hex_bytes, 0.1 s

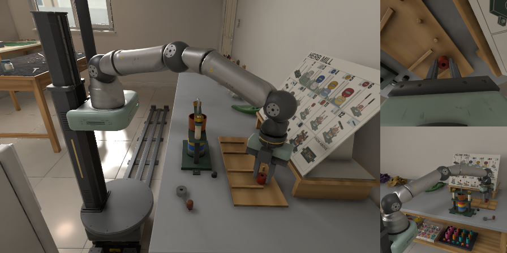R 226 410 471, 0 100 0, 82 0 -58, 27. Base. Camera 1240, 1 47 88, 100 -3 0

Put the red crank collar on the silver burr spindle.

8027F47AD800800800D49800800800
